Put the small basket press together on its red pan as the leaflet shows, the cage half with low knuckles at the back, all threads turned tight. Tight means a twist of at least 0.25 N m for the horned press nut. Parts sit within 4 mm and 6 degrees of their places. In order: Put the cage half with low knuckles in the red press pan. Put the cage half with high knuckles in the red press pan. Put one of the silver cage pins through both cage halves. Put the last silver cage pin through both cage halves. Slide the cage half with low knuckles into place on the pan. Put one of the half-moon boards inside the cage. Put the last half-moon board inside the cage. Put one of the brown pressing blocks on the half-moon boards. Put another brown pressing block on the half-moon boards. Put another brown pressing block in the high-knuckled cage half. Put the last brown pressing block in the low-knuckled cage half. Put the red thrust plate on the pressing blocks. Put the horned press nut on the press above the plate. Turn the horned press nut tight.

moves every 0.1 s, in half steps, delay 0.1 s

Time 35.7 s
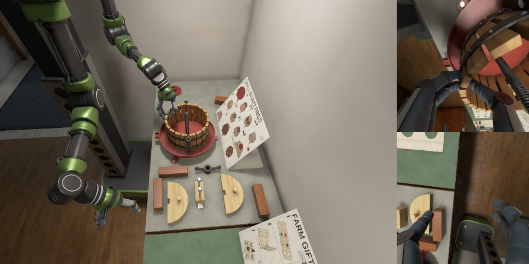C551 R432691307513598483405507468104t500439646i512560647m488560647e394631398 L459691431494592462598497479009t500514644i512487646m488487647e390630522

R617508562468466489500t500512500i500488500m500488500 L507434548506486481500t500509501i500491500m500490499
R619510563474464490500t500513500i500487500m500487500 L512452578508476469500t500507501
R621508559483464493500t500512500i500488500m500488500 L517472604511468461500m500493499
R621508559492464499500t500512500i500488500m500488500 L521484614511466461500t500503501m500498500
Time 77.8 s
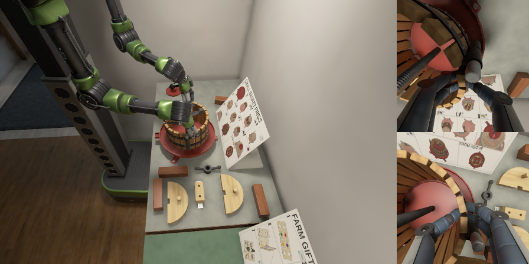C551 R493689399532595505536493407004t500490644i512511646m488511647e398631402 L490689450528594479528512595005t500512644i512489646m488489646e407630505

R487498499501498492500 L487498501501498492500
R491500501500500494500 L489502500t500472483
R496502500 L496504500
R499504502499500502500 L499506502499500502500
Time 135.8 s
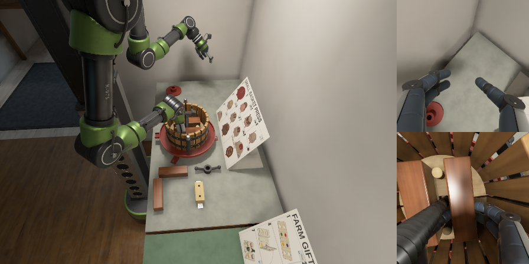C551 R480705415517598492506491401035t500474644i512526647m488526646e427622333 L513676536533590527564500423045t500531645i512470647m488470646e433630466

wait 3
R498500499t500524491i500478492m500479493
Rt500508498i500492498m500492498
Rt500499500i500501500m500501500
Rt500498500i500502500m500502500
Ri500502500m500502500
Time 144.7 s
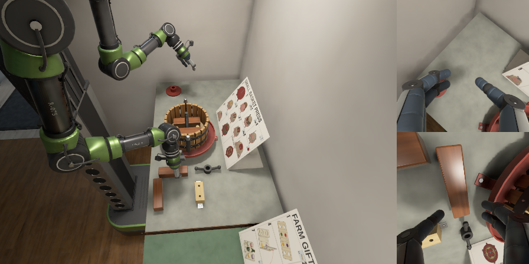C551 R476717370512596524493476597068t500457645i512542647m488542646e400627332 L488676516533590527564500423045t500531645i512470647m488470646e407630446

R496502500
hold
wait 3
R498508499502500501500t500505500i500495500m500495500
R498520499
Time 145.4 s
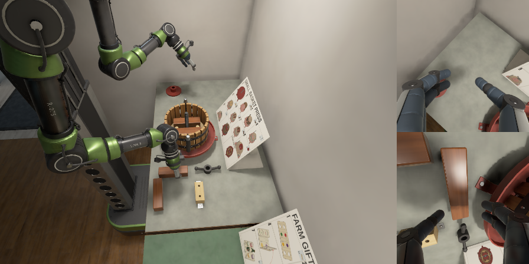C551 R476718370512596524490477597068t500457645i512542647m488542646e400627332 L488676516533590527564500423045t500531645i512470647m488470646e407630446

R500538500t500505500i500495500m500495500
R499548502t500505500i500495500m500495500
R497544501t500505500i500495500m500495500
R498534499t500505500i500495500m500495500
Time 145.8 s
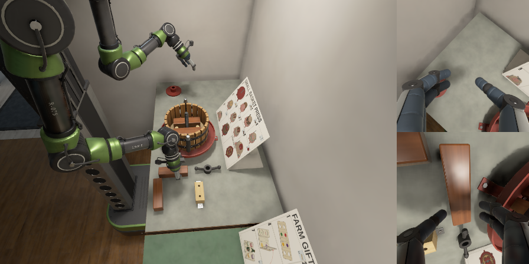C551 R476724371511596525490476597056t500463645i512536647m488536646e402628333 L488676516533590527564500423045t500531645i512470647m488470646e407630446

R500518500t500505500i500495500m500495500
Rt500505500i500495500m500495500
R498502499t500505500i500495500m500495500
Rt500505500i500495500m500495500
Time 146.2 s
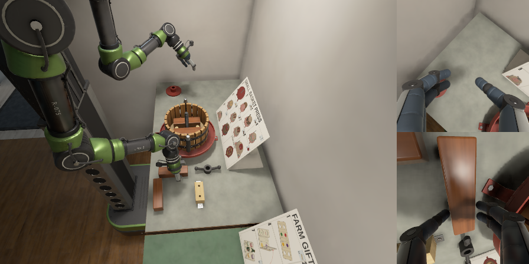C551 R476728371511596525490476597044t500469645i512530647m488530647e404628334 L488676516533590527564500423045t500531645i512470647m488470646e407630446

Rt500499500i500495500m500495500
Ri500498500m500499500
Rt500513497i500490498m500491498
Rt500528490i500482494m500482494
Rt500536484i500473490m500473490
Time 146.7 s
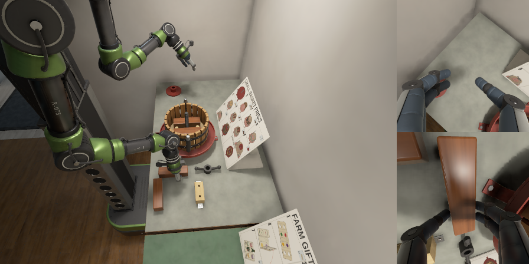C551 R476728371511596525490476597038t500472645i512527647m488527646e404628334 L488676516533590527564500423045t500531645i512470647m488470646e407630446

R498496499t500533485
R498486499t500533485i500472489m500472490
R498470499
R498442499
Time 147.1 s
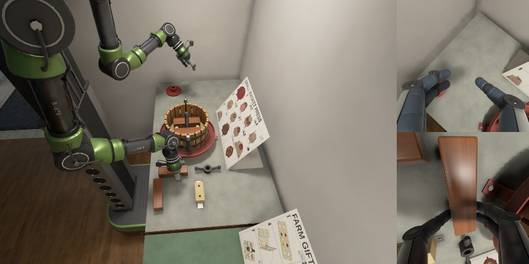C551 R476727370511596525490476597036t500473644i512527647m488527646e403628333 L488676516533590527564500423045t500531645i512470647m488470646e407630446

R500414500
R500390500
R498376499
R499370502
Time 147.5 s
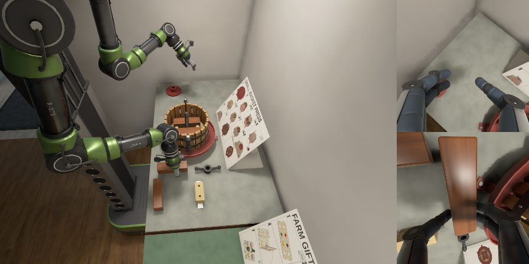C551 R476711371512596525490476597036t500473644i512527646m488527646e397626330 L488676516533590527564500423045t500531645i512470647m488470646e407630446

R499370504500498500500
R499370508500494500500
R499370514500488500500
R499376530500476500500
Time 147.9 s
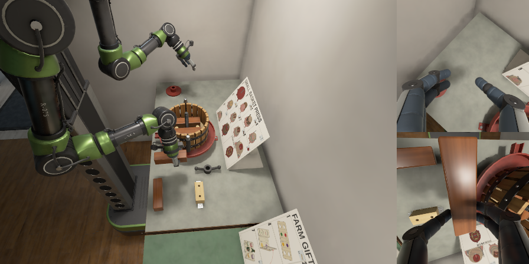C551 R476685372511596525487476596036t500473644i512527646m488527646e395625328 L488676516533590527564500423045t500531645i512470647m488470646e407630446

R498388547502464501500
R498420568502450501500
R498450585500438500500
R497470598500432500500
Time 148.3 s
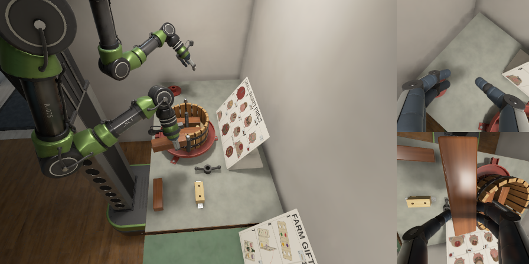C551 R475670380505596528466476591036t500473644i512526646m488527646e402627328 L488676516533590527564500423045t500531645i512470647m488470646e407630446

R497472604500430500500
R495470608500428500500
R495466608501428498500
R496470606501428498500
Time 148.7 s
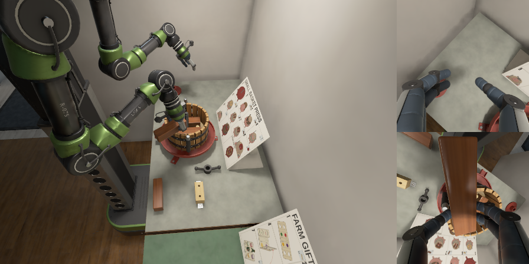C551 R475666399494596526431477568036t500473644i512526646m488527646e413630334 L488676516533590527564500423045t500531645i512470647m488470646e407630445

R497478600501430498500
R497486594500430500500
R495496587499430502500
R496514580501430503500
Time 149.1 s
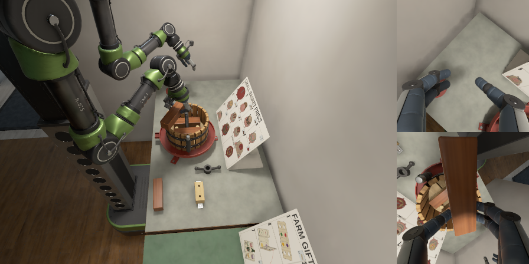C551 R475662417484596521408477533036t500473644i512526646m488527646e422631344 L488676516533590527564500423045t500531645i512470647m488470646e407630445

R497536572501432503500
R497562555501446503500
R498578538502462501500
R497572518502480501500
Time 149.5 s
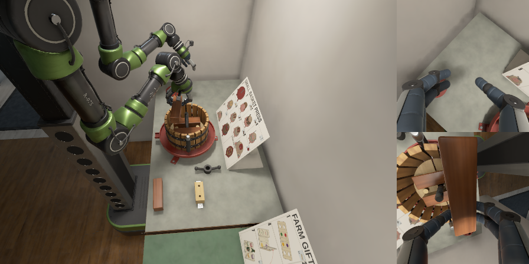C551 R474670429475596512403475496036t500473644i512526646m488527646e426631350 L488676517533590527564500423045t500531645i512470647m488470646e407630446

R496550505
R496528499
hold
R499504497
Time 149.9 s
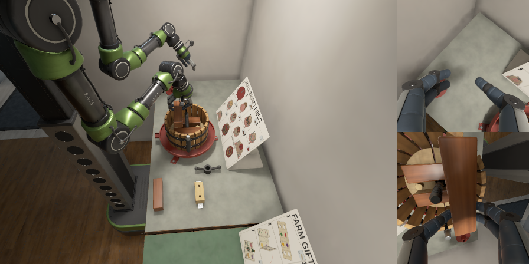C551 R474679431474596512404475490036t500473644i512526646m488527646e425631350 L488676516533590527564500423045t500531645i512470647m488470646e407630445

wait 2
R498498499
hold
R498498499
R503504499498500499500
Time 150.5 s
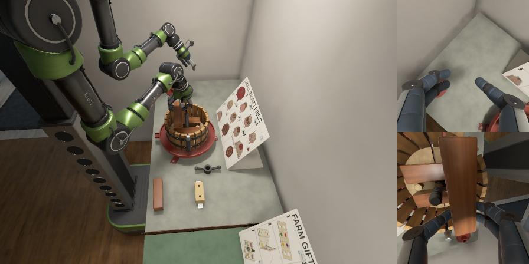C551 R474679431474596512404475490036t500473644i512526646m488527646e425631350 L488676517533590527564500423045t500531645i512470647m488470646e407630446

R505512498496500499500
R505526498
R503538499497500497500
R501552498
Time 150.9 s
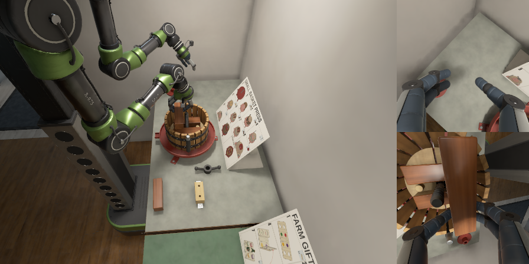C551 R475682431475596510403476491036t500473644i512526646m488527646e426631351 L488676517533590527564500423045t500531645i512470647m488470646e407630446

R498558499
R497554497
R497542497t500532486i500471489
R497530497
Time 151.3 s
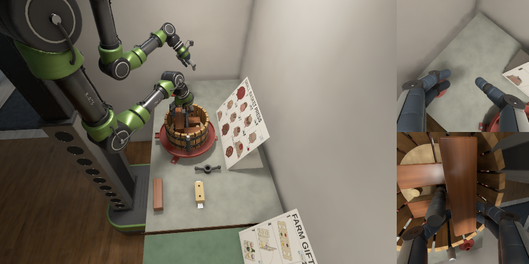C551 R475692431476596510403476491036t500473644i512526646m488527646e426631351 L488676517533590527564500423045t500531645i512470647m488470646e407630446

R498520499
R498510499
hold
hold
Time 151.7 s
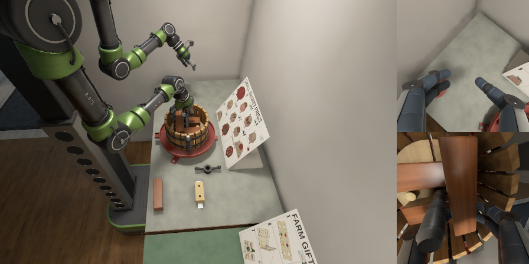C551 R475695431476597510403477491036t500473644i512526646m488527646e426631351 L488676516533590527564500423045t500531645i512470647m488470646e407630446

Rt500525491i500478492m500479493 L499498487499506502500t500504500i500495500m500496500
Rt500509498i500492498m500492498 L499496471500514504500t500512500i500488500m500488500
R499492497t500499500i500501500m500501500 L498494441500530506500
R499478497t500498500i500502500m500502500 L496492414499542508500
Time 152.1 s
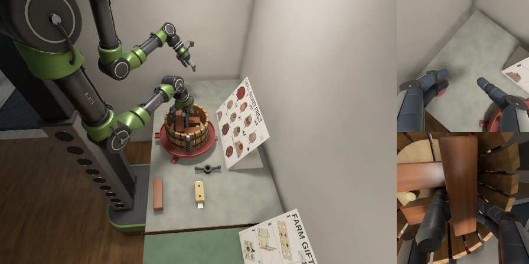C551 R475695431476597510403477491039t500472645i512527647m488528646e426631351 L488676512533591525557502418062t500540645i512461647m488461646e406630445

R498450499t500497500i500503500m500503500 L496492391499554508500
R498422499 L497490378499560508500
R497396497 L498490370495560507500
R498382495500502500500i500502500 L501490369493556506500
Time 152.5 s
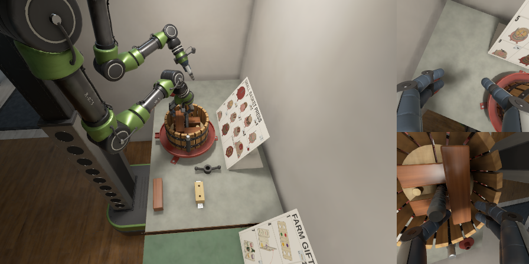C551 R475681430476597510403477491044t500469645i512530647m488530646e426631350 L488674489534593511523503403068t500543645i512458646m488458646e401629443

R502374490501504498500t500499500m500501500 L503494370490552503500
R507372481500506494500 L507494369489548500500
R514378465501510487500t500499501 L509494370487542499500
R521388448500514478500 L510494368486538499500
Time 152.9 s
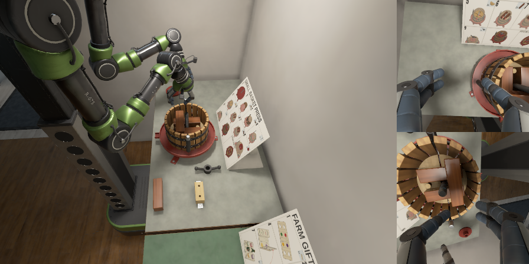C551 R477661428480597512402481494046t500468645i512531647m488531646e426631351 L489674469535594498498499400068t500543645i512458646m488458646e395628445

R531412424502522468500 L510496368484534498500
R541440404505528461500 L512496367482532497500
R547472389508532458500 L516498369483528495500
R550496382510534454500 L516498369481524494500
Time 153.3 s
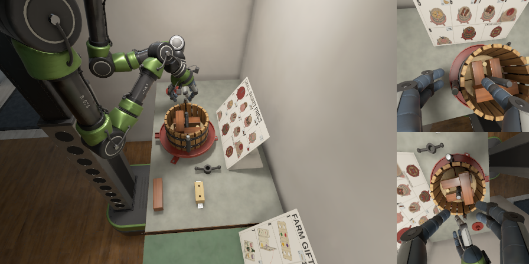C551 R484649413503599516400502509046t500468646i512532647m488531646e420631342 L491673446534593483478490403068t500543645i512458646m488458646e392628450

R548510379512536455500 L518498369478520496500
R548514379513536458500 L518498369478520496500
R546512380515536463500 L518500369478520496500
R542512379515536467500 L517500371481520494500
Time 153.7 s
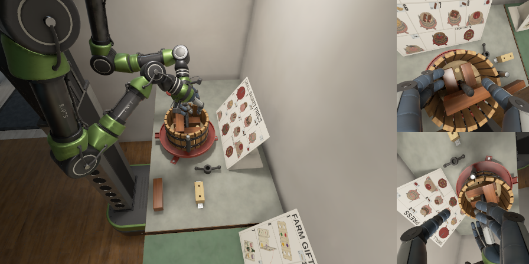C551 R493651392531593519408524531046t500468646i512532647m488531646e404627325 L494673422533589468466480408068t500543645i512458646m488458646e395629456

R538510377517538474500 L511500371483522493500
R535508374516538483500 L505500370486524492500
R527504373514542491500 L493502368490528492500
R521502373512546496500 L481504370497532492500
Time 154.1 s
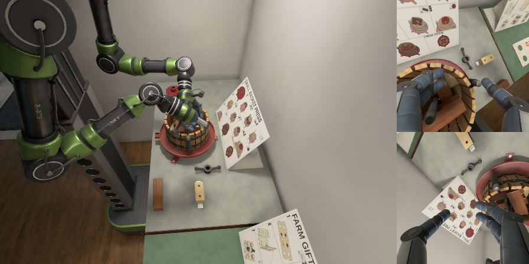C551 R501652367546587519423529557046t500468646i512532647m488531646e388621325 L494673396530585456450475417068t500543645i512458646m488458646e402630459

R512500373510554502500 L467506373503536493500
R505498370508558507500 L452508377510542491500
R498496372504564510500 L436510386518546492500
R495496373502566512500 L421512397526552493500
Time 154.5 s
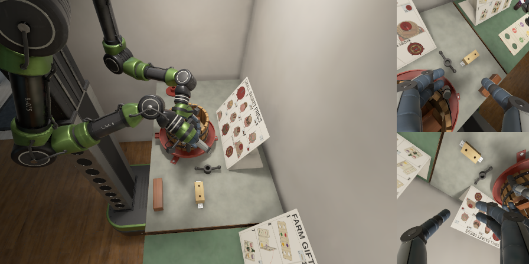C551 R502651347548588509443523579046t500468646i512532647m488531646e382621336 L487675378525586455432482429068t500543645i512458646m488458646e411631459

R490496384500566511500 L408514407534554496500
R490496397498560510500 L402516417536558497500
R488498422499546508500 L397528424537558500500
R491498447498532506500 L400542432536558502500
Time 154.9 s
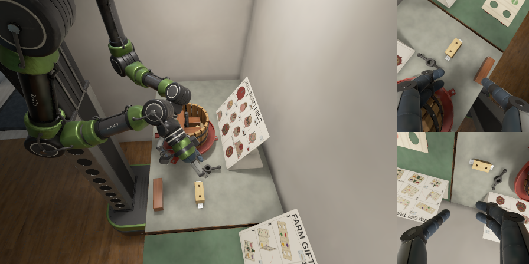C551 R500651328543590493473520594046t500468646i512532647m488531646e387624344 L470679363514594468412497453068t500543645i512458646m488458646e419631452

R494500472499518504500 L408564439531552504500
L421584449526544506500
L438604462519534507500
L455614473513526505500
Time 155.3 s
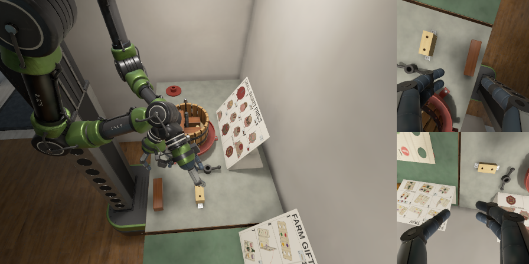C551 R499651324541591489480520596046t500468646i512532647m488531646e389625345 L455693353505598482402501480068t500543645i512458646m488458646e425629440

L470614484507518503500
L482604491504510501500
L491580496
R499498504 L496552500500502500500
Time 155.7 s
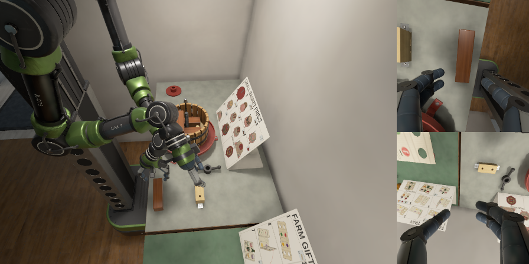C551 R499651324540591489480521596046t500468646i512532647m488531646e389625345 L451713351502599486401500488068t500543645i512458646m488458646e428627432

L497528503
L499512502
hold
hold
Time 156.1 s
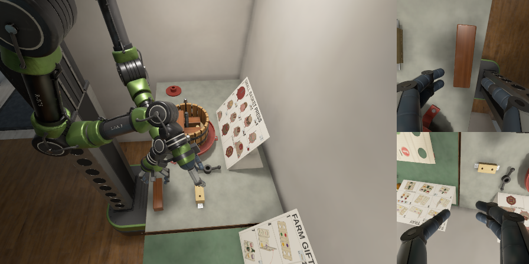C551 R499651324541591489480521596046t500468646i512532647m488531646e389625345 L451715351502599486401500488068t500543645i512458646m488458646e429626430

hold
hold
hold
R499498504
L499500504
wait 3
L497508501t500496500i500504500m500504500
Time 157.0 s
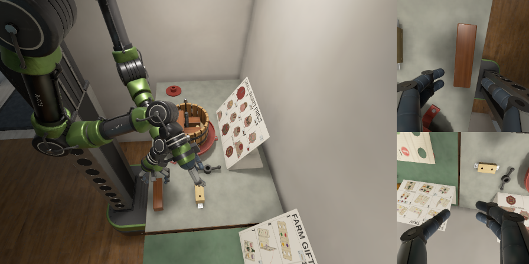C551 R499651325540591489480521596046t500468646i512532647m488531646e390625345 L451716351502599486401500488068t500543645i512458646m488458646e429626430

L497520501t500495500i500505500m500505500
L497536501t500495500i500505500
L498548499t500495500i500505500m500505500
L498544499t500495500i500505500m500505500
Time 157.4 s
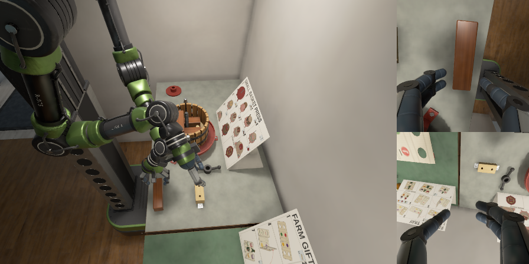C551 R499651325541591489480521596046t500468646i512532647m488531646e390625345 L451721351502599486401500488058t500538645i512463647m488463646e431625428

L497534501t500495500i500505500m500505500
L499518502t500495500i500505500m500505500
Lt500495500i500505500m500505500
Lt500495500i500505500m500505500
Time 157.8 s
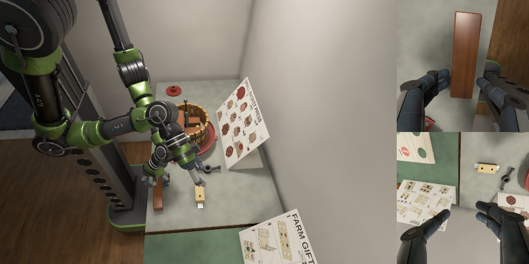C551 R499651325540591489480521596046t500468646i512532647m488531646e390625345 L451726351502599486401500488047t500532645i512468647m488468646e432624424

Lt500495500i500505500m500505500
Lt500495500i500505500m500505500
Lt500495500i500505500m500505500
Lt500499500i500501500m500501500
Lt500487496i500510497m500510498
Lt500474490i500520494m500519494
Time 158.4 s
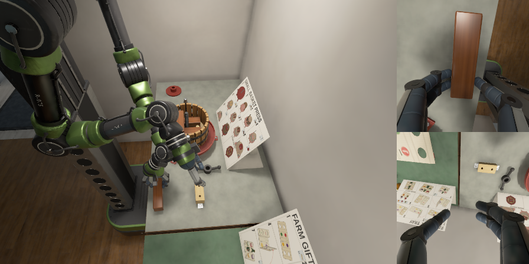C551 R499651325541591489480521596046t500468646i512532647m488531646e390625345 L451726351502599486401500488039t500529646i512472647m488472647e432624425

L497498501t500466483i500527490m500527490
L497488501t500467484i500527490
L501476503499502502500i500529490m500528490
L522462511500514500500t500469486
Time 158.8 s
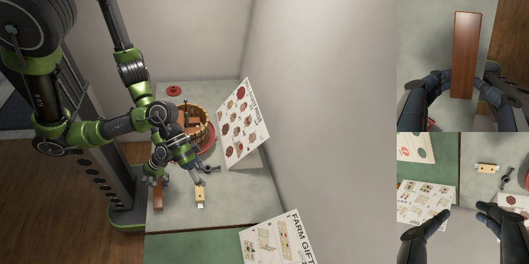C551 R499651325540591489480521596046t500468646i512532647m488531646e390625345 L451725351502599486401500488035t500525644i512473646m488473646e432624426

L546454520498528499500i500529489
L574454530496546499500
L595458538496560499500
L608458543497568497500
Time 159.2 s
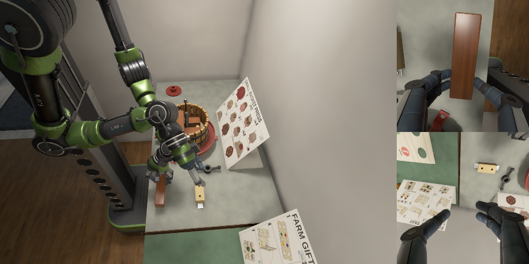C551 R499651325541591489480521596046t500468646i512532647m488531646e390625345 L462717355498599484401500513035t500525644i512473647m488473646e436623425

L611454545498570495500
L611450545498572495500
L610446544500572494500
R497498503 L610444544502572494500
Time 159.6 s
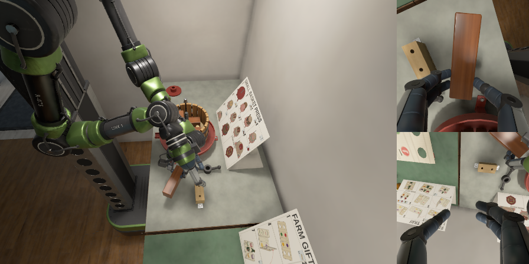C551 R499651325540591489480521596046t500468646i512532647m488531646e390625345 L480710362495598483412503548035t500525644i512473647m488473646e447618421

L610444544503572493500
L608444543503572493500
L606442542505572493500
L605440544504572495500
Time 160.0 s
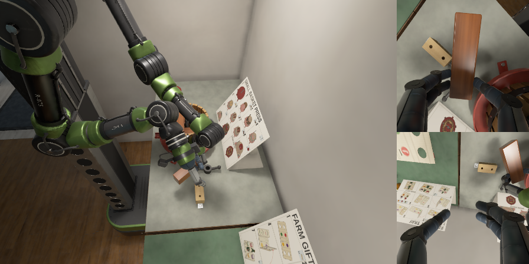C551 R499651325541591489480521596046t500468646i512532647m488531646e389625345 L499701369492599487441506581035t500525644i512473647m488473646e457612417

L603436544506572496500
L598434546505572498500
L592432545505572498500
L583428546504572501500
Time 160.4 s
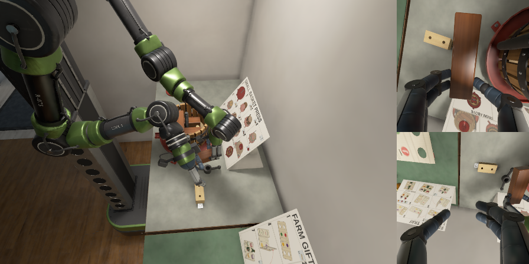C551 R499651325540591489480521596046t500468646i512532647m488531646e389625345 L517690377489599493481504598035t500525644i512473647m488473646e464606416

L571428550503572503500
L546430557503572503500
L519438566502570505500
L487448576502570505500
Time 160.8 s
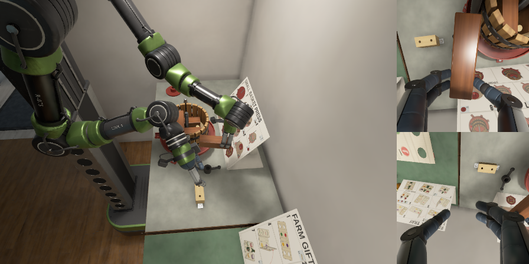C551 R500651325540591489480520596046t500468646i512532647m488531646e389625345 L529678385486599500524503597035t500525644i512473647m488473646e463610421

R497498503 L463454582500570504500
L444468581501572503500
L434478573500572500500
L431494559501572498500
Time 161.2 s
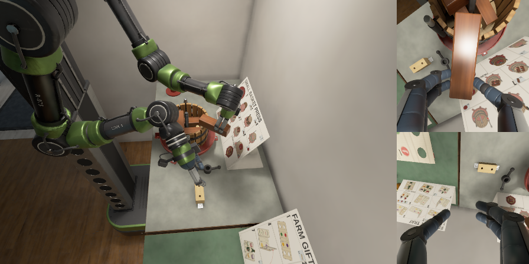C551 R499651325540591489480520596046t500468646i512532647m488531646e389625345 L521671401485599507567504574035t500525644i512473647m488473646e447622433

L429506549501570496500
L423516542502570494500
L419522541500570494500
L418524538500566496500
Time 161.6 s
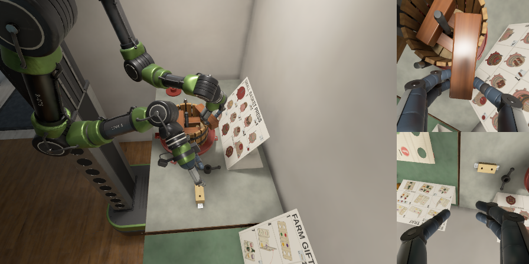C551 R499651325540591489480520596046t500468646i512532647m488531646e389625345 L510672408492599512590502544035t500525644i512473647m488473646e428629446

L421522535499560497500
L437518529501544498500
L458512520501528498500t500470487i500530488m500529489
L477506510500516500500
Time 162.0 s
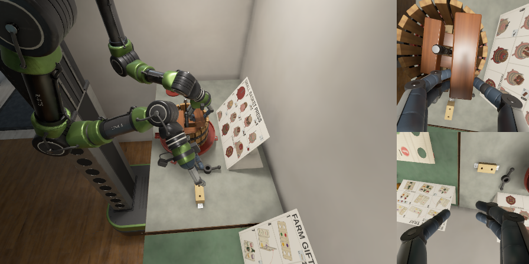C551 R499651325541591489480521596046t500468646i512532647m488531646e390625345 L498676414498599514599500512035t500525644i512473647m488473646e413631457

hold
L495500502
hold
hold
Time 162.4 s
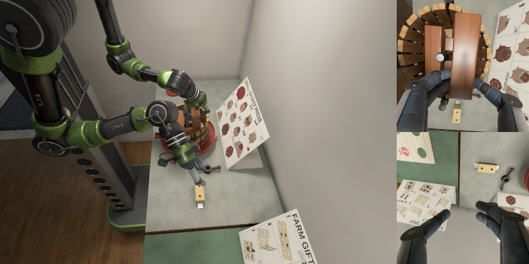C551 R499651325540591489480521596046t500468646i512532647m488531646e390625345 L496677415499599514600500507035t500525644i512473647m488473646e412631459

hold
L491502501501500503500
L487508499
L487524499503500503500
L491538501501500503500
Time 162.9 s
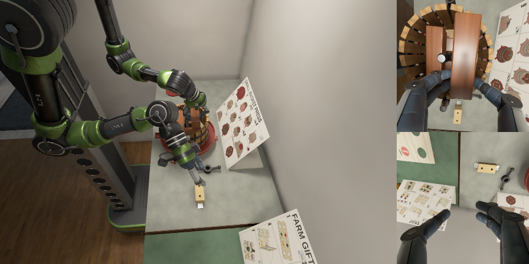C551 R499651325541591489480521596046t500468646i512532647m488531646e390625345 L495678415497599514600502507035t500525644i512473647m488473646e411631459

L494552500
L496560500
L497556501
L497544501
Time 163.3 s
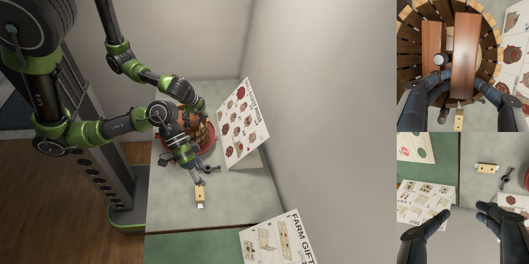C551 R499651325540591489480521596046t500468646i512532647m488531646e390625345 L494688415496599515600503507035t500525644i512473647m488473646e411631459

L498530499
L498520499
hold
hold
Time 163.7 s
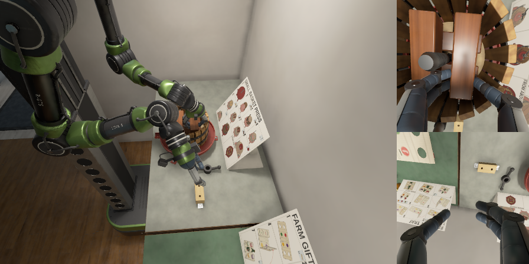C551 R499651325540591489480521596046t500468646i512532647m488531646e390625345 L494693415496599514600503507035t500525644i512473647m488473646e411631459

L497500501
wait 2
Lt500484495i500516495m500515495
Lt500499500i500500501m500501500
Lt500501500i500498500m500499500
L499500502t500502500i500497500m500497500
